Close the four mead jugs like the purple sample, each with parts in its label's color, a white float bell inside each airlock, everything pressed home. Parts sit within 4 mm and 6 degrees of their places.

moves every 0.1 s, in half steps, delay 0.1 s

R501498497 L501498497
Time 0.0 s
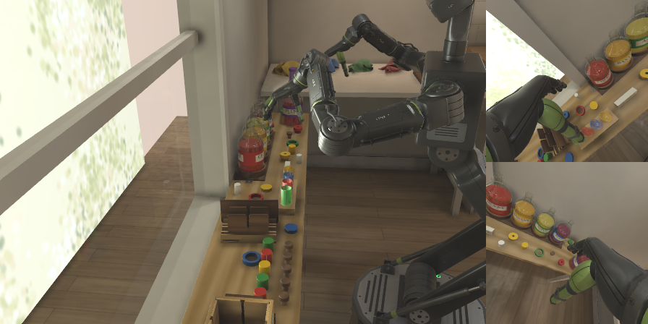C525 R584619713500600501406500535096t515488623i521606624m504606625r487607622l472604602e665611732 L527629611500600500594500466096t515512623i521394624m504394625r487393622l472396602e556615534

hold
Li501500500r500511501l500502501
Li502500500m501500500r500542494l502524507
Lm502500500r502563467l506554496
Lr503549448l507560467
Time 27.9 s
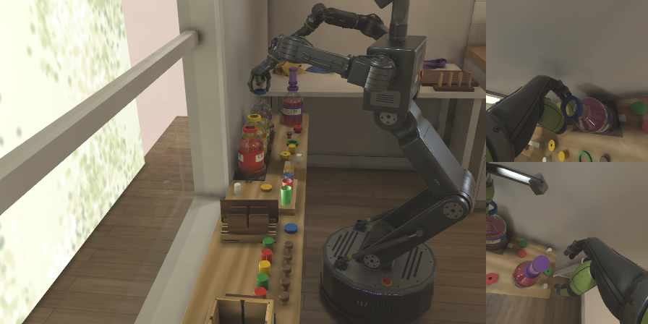C525 R554617793500600500408500539065t515507624i524587625m506587626r490540566l479539560e646590809 L510644740499600496596502529047t515486624i524424626m506425625r490457556l478458551e539586672

L501512496
L499512496e501504504
Le502502506
L501498497500500500500
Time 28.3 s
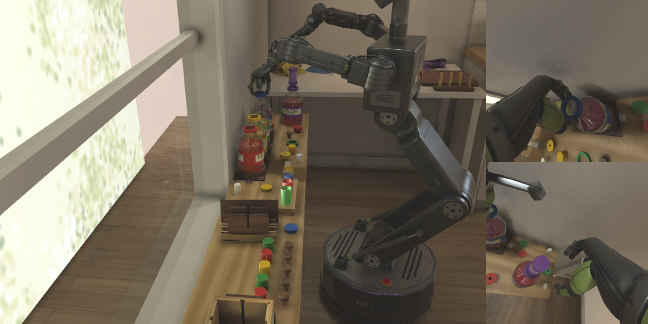C525 R554617793500600500408500539065t515507624i524587625m506587626r490540566l479539560e646590809 L510647740499600496596502529047t515486624i524425626m506425625r490457556l478458551e539587672

L501498496
hold
R504498505t500501500i500499500m500499500 L501502496t501483498i499508499m500508498
R516496535t500507500i500497500m500496499r500500499l500500499 L501514496t500495500i500502500m500502500
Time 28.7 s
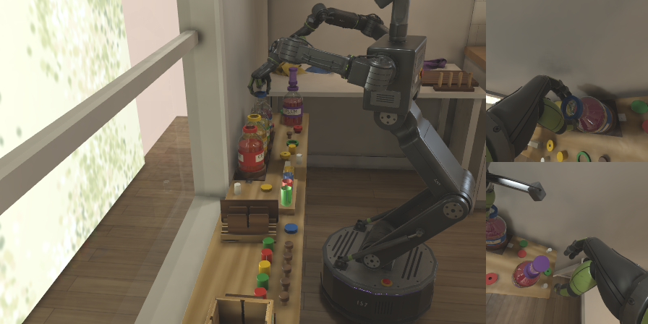C525 R555617793500600500408500539065t515507624i524587625m506587626r490540566l479539560e646591809 L510647740499600496596502529047t515487624i524424626m506425625r490457556l478458551e539587672

R527496560t500501500i500499500m500499500r500500501l500501500 L501526496t500501500i500499500m500499500
R529498558 L501528496t499503500i500496500m500496500
R523498541 L501522496t499504500i500493500m500493500
R511498519 Lt499508500i500490500m500490500r500501502l500502504
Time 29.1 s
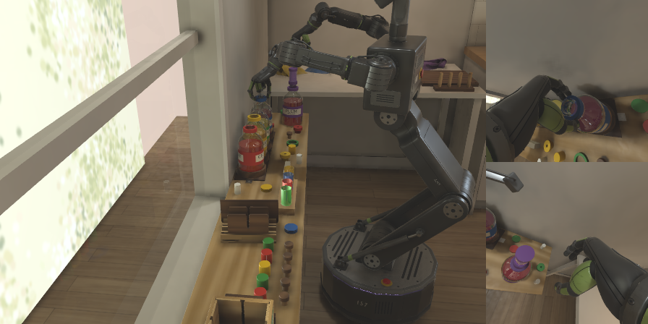C525 R560617805500600500408500539062t515509624i524585625m506585625r490540567l478540560e654593810 L510653740499600496596502529055t515490625i524420626m506421625r490457556l478458551e538590673

Rr500500499l500499500 L501490496t500504500r500502506l500501503
L501454497t500501500r500501504l501503504e505476502
L511426500500502500500t500498500i500499500r500503504l501501504e509460501
L546432509502508499500r500502504l501501504e511458500
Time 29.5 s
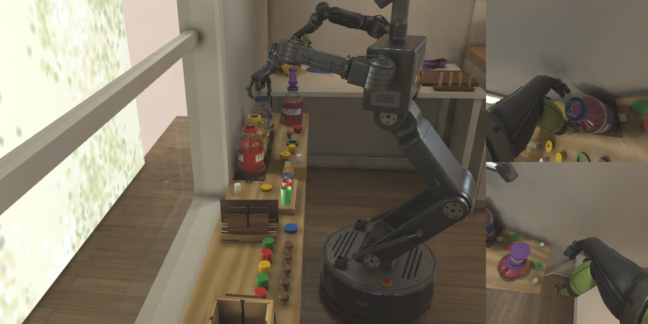C525 R560617806500600500408500539062t515508624i524585625m506585625r490540566l478539560e654593810 L510647740499600496596502529066t515494625i524413626m506414625r490459561l478461556e539588672

L581460518502514499500l500499503
L593494523500518500500l500500502
L591524525502518499500r500499501
L582550522502518499500r500499501
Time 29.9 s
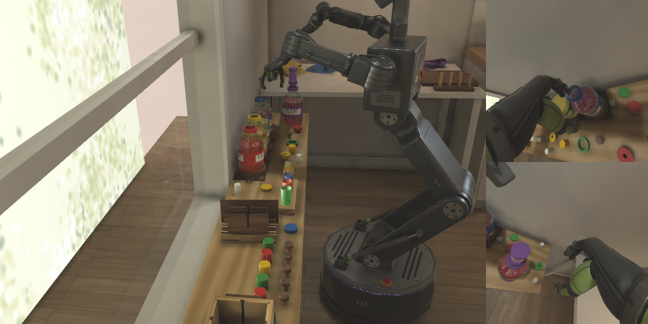C525 R561617806500600500408500539062t515508624i524585625m506585625r490540566l478539560e654593810 L529642745499600497599502517065t515493625i524413626m506414625r490461564l478461559e541582675

L572566517501518497500r500499501e503554527
L562578514501516497500e497590522
L556584514502516499500r500500501e498608518
L547588513502518499500e504602511
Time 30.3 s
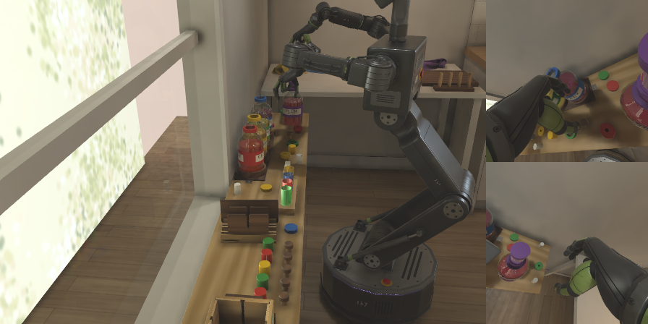C525 R560617806500600500408500539062t515508624i524585625m506585625r490540566l478539560e654593810 L542656749500600498600500506065t515493625i524413626m506414625r490460565l478461560e541593678

Re502498499 L542590511502518499500e512596509
L539594508500518500500e518606504
L532588508503518501500e523600498
L525578504502514499500e521584495
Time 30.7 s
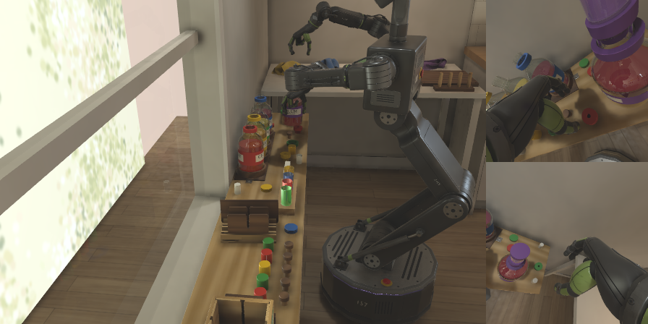C525 R560617806500600500408500539062t515508624i524585625m506585625r490540566l478539560e655592810 L552679752500600499600500490065t515493625i524413626m506414625r490460566l478461560e545621680

L516554503502510499500e518558496
L509528501e512532498
Le504508501
hold
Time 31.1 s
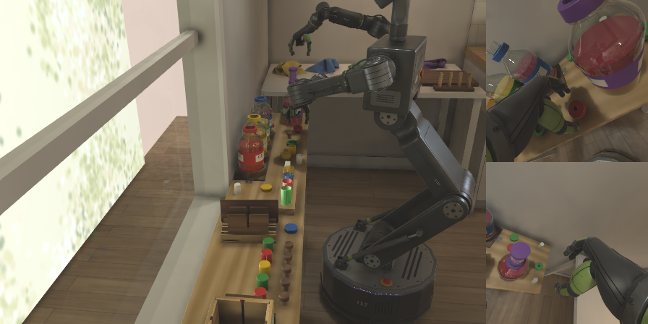C525 R560617806500600500408500539062t515508624i524585625m506585625r490540566l478539560e654592810 L554687753500600500599500486065t515493625i524413626m506414625r490460566l478461560e547629679

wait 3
R501496496
L499496498
hold
hold
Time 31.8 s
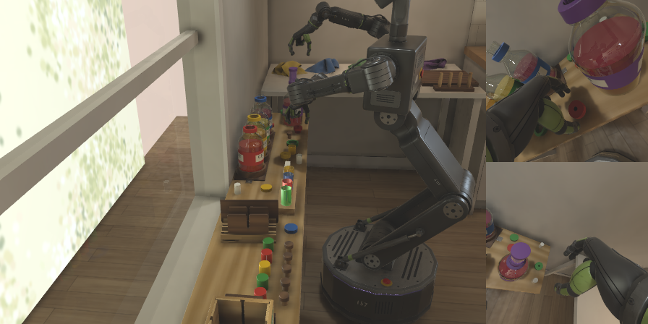C525 R560617806500600500408500539062t515508624i524585625m506585625r490540566l478539560e654592810 L554686753500600500599500486065t515493625i524413626m506414625r490460566l478461560e547629679

L501502497m500501500
L501518497t500496500i499503500m500505500e510522499
L502532499e516538497
L501532497i500504500m500505500e514532497
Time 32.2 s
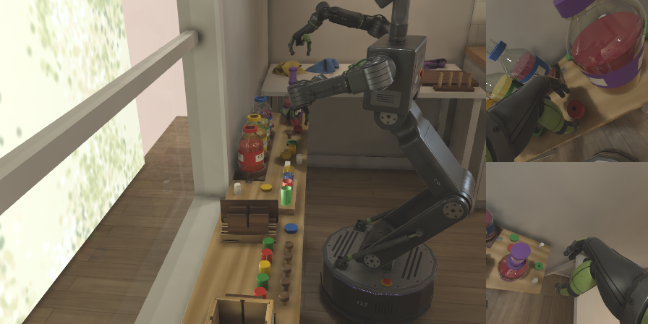C525 R560617806500600500408500539062t515508624i524585625m506585625r490540566l478539560e654592810 L554690753500600500599500486059t515490625i523415626m506417625r490460566l478461560e549633678

L501522497t500497500i500503500m500505500
L501510497t500497500i500504500m500505500
Lt500496500i500504500m500505500
Lt500496500i500505500m500505500
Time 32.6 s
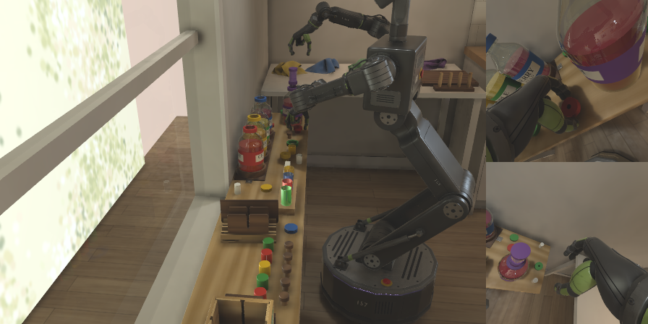C525 R560617806500600500408500539062t515508624i524585625m506585625r490540566l478539560e654592810 L554694753500600500599500486050t515487625i524420626m506424625r490460566l478461560e550636678

Lt500496500i500505500m500505500
Lt500496500i500506500m500505500
Lt500496500i500506500m500505500
Lt500495500i500507500m500505500
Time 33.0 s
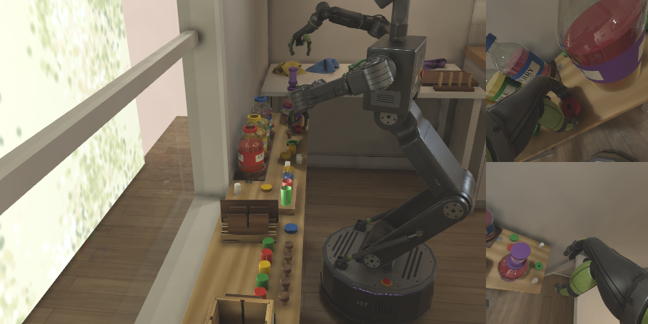C525 R560617806500600500408500539062t515508624i524585625m506585625r490540566l478539560e654592810 L554694753500600500599500486040t515483625i524426626m506429625r490460566l478461560e550636678

L499494498t500499500i500507500m500500499
L501474497t500498499i500502499m500501499
L500450494t501490498i500504499m500504499r500500499l501500499
L488430470501500502500t501483497i499506498m500507498r500500497l501500497e470466481
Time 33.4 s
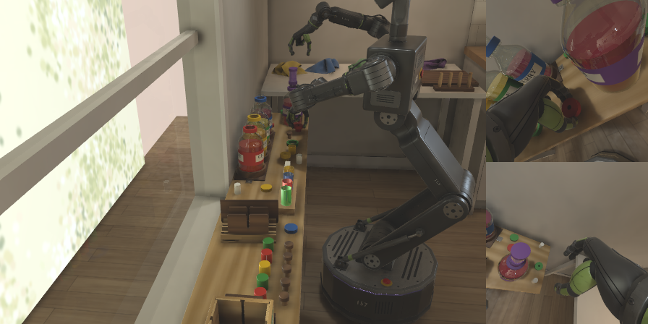C525 R560617806500600500408500539062t515508624i524585625m506585625r490540566l478539560e654592810 L554688752500600500599500486037t515482624i524429626m506431625r490460566l479461560e548634678

L476418443500500506500t501480496i499509498m500508498e452450460
L468420426500500506500t501482496m500508497r500500497l501500497e449452446
R498498488 L465428419499500504500t502482496i499510497m500509497r500500497l501499497e452458434
R485498452500494500500 L462432416501500504500r500500497e452438430
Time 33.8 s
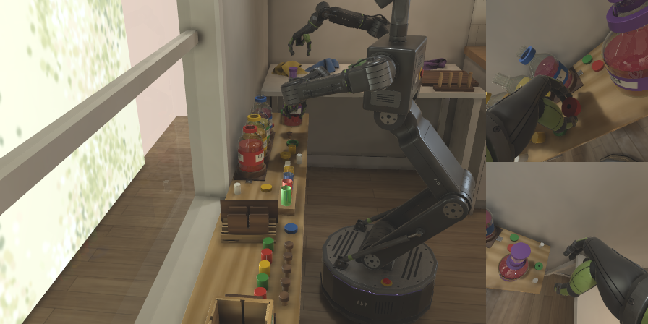C525 R560617805500600500408500539062t515508624i524585625m506585625r490540566l478539560e654592810 L547672738496600501599504486035t515480624i524430625m507431625r490460562l479461556e538624666

R474498414500486500500 L461434414502500506500i498510498r500500497l500500498e453410425
R469500394500484500500 L460438410500500506500r500499497l500500498e463398426
R472508389500484500500 L459444408499498504500e473410416
R477516392500484500500 L458446409499498504500e482440407
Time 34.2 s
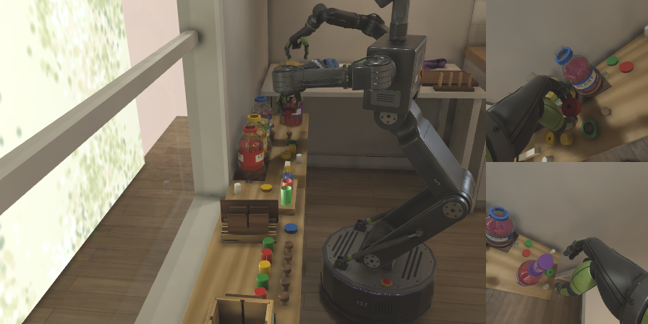C525 R554617788500600500405500530062t515508624i524585625m506585625r490540566l478539560e647590809 L539660722492600502599509486035t515481624i524430626m507431625r490460558l479460553e530609653

R479522393500484500500 L459448408499500504500r500499498l500499499e491462395
R482524394500484500500 L458448411499500504500e499468394
R485532395500484500500 L457454407499500504500e510476389
R485536397498484501500 L455456408502500506500m499509497r499499499l500499499e520476381
